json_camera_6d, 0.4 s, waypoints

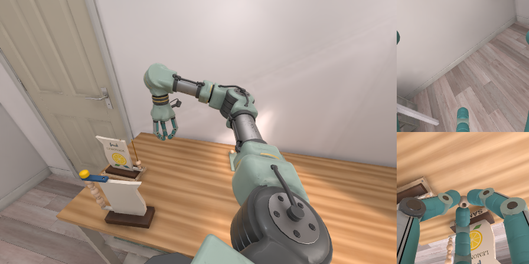R -137 16 640, 0 84 55, 39 50 -77, 11, tips 0 -12 147, 12 7 147, -13 7 147. L -567 275 -172, -83 -7 56, 51 -50 70, 142, tips 0 82 147, 71 -41 147, -71 -41 147. Base. Head -56 33. Camera 1372, 0 -84 -54
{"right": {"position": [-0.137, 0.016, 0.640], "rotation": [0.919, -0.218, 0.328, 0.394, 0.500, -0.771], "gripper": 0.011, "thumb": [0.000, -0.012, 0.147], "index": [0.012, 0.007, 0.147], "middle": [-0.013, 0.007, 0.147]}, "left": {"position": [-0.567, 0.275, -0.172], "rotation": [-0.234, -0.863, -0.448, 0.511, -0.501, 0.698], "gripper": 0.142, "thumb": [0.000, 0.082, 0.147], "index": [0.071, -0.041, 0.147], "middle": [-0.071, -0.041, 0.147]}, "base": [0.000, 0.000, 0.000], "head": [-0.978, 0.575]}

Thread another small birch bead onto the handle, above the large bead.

{"right": {"position": [-0.252, -0.006, 0.608], "rotation": [0.912, -0.229, 0.341, 0.411, 0.497, -0.764], "gripper": 0.000, "thumb": [0.000, -0.009, 0.146], "index": [0.009, 0.006, 0.145], "middle": [-0.010, 0.005, 0.145]}, "left": {"position": [-0.567, 0.275, -0.172], "rotation": [-0.233, -0.863, -0.449, 0.511, -0.501, 0.698], "gripper": 0.142, "thumb": [0.000, 0.082, 0.147], "index": [0.071, -0.041, 0.147], "middle": [-0.071, -0.041, 0.147]}, "base": [0.000, 0.000, 0.000], "head": [-0.975, 0.575]}
